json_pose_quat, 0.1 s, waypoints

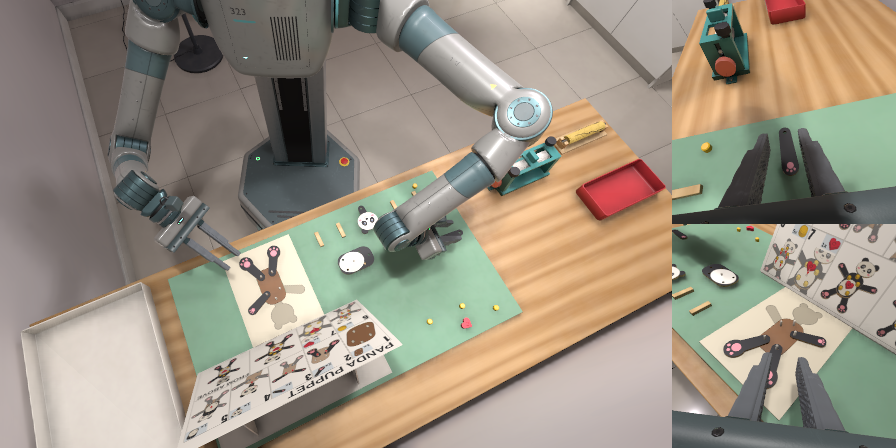R 606 -82 92, 36 67 -65, 88 -47 0, 31. L 496 484 55, -29 70 -65, 92 38 -1, 37. Base. Camera 893 181 1005, -39 0 -92, -4 100 1
{"right": {"position": [0.606, -0.082, 0.092], "rotation": [0.215, -0.779, -0.466, -0.361], "gripper": 0.031}, "left": {"position": [0.496, 0.484, 0.055], "rotation": [0.349, -0.506, -0.755, -0.230], "gripper": 0.037}, "base": [0.000, 0.000, 0.000]}

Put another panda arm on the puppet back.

{"right": {"position": [0.607, -0.082, 0.091], "rotation": [0.214, -0.780, -0.464, -0.361]}, "left": {"position": [0.493, 0.493, 0.052], "rotation": [0.355, -0.484, -0.768, -0.223]}}
